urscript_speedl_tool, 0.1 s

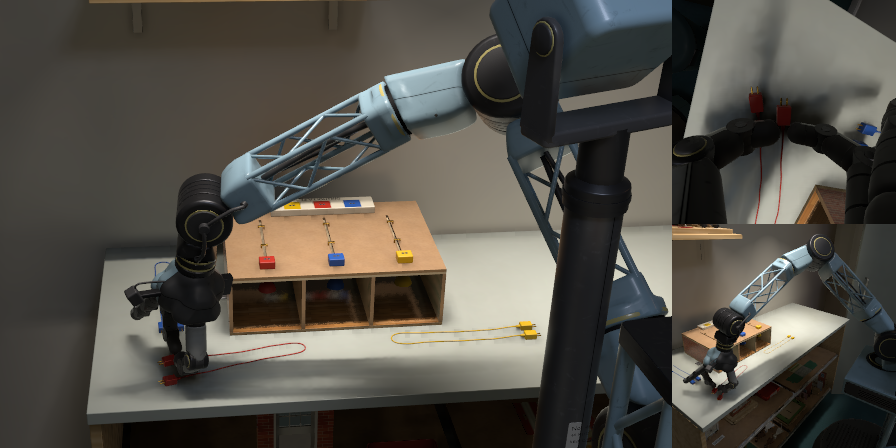R -224 958 1409, -20 98 10, -44 -18 88, 7, tips 0 -17 158, 30 112 167, 0 13 160, -30 112 167. Base. Camera 985, 1 45 89, 100 -2 0

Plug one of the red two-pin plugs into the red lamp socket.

speedl(in_tool([-0.002, -0.001, -0.005, 0.00, 0.00, 0.00]), a=5)
rq_move(255)
set_thumb([0.000, 0.000, 0.000])
set_index([0.000, 0.000, 0.000])
set_middle([0.000, 0.000, 0.000])
set_ring([0.000, 0.000, 0.000])
set_base([0.000, 0.000, 0.00])
